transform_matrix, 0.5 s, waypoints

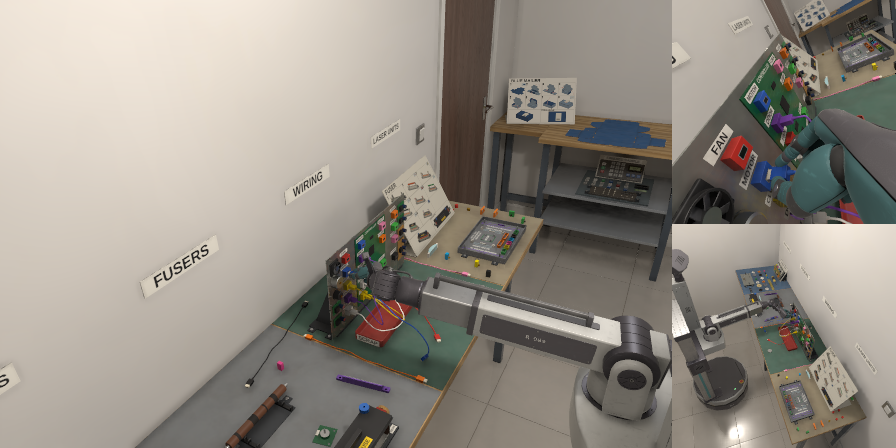R 780 -184 1071, 88 -22 -42, -31 -94 -14, 0, tips 13 38 121, 18 62 122, 7 32 70, -8 29 64, -17 31 57. Base. Camera 315 1066 1964, 34 -81 -47, -94 -35 -6
matrix: 0.365 -0.309 0.878 0.780 -0.256 -0.940 -0.224 -0.184 0.895 -0.143 -0.423 1.071; gripper: 0.000; thumb: 0.013 0.038 0.121; index: 0.018 0.062 0.122; middle: 0.007 0.032 0.070; ring: -0.008 0.029 0.064; little: -0.017 0.031 0.057
base: 0.000 0.000 0.000

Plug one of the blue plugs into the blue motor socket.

matrix: 0.354 -0.266 0.897 0.784 -0.213 -0.957 -0.199 -0.185 0.911 -0.120 -0.395 1.069; thumb: 0.018 0.055 0.113; index: 0.020 0.040 0.115; ring: -0.009 0.029 0.063; little: -0.017 0.030 0.058
